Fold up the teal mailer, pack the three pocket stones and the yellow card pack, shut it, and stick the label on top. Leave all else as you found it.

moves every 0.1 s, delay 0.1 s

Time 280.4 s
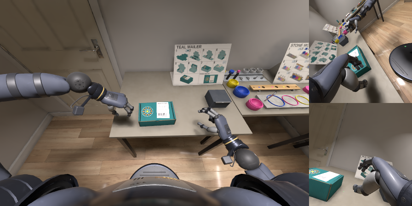C553 R555613315447554565504424565050t515514624i524579625m506579625r490540566l479539559e605596194 L457607318500600500400500494040t515481624i524426625m506426625r490460566l478461559e369535279 E500553

R500499499
hold
hold
L499500500
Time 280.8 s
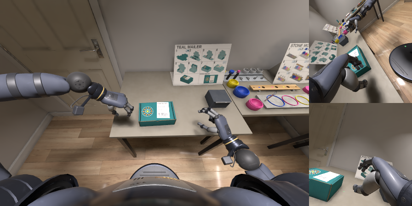C553 R555613315447554565504424565050t515514624i524579625m506579625r490540566l479539559e605595194 L457607318500600500400500494040t515481624i524426625m506426625r490460566l478461559e370534279 E500553

hold
hold
hold
hold
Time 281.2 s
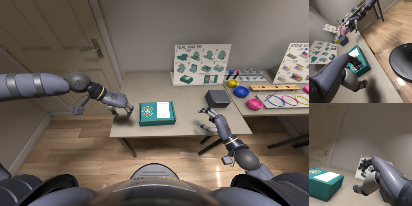C553 R555613315447554565504424565050t515514624i524579625m506579625r490540566l479539559e605595194 L457607318500600500400500494040t515481624i524426625m506426625r490460566l478461559e370535279 E500553

hold
hold
hold
hold
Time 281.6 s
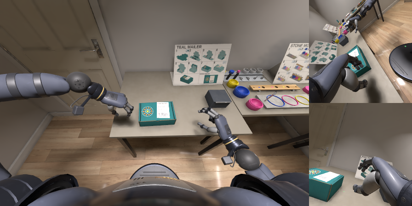C553 R555613315447554565504424565050t515514624i524579625m506579625r490540566l479539559e605595194 L457607318500600500400500494040t515481624i524426625m506426625r490460566l478461559e370535279 E500553

hold
hold
hold
hold
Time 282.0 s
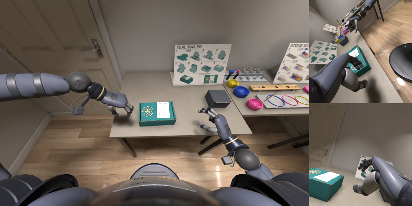C553 R555613315447554565504424565050t515514624i524579625m506579625r490540566l479539559e605595194 L457607318500600500400500494040t515481624i524426625m506426625r490460566l478461559e370535279 E500553

done
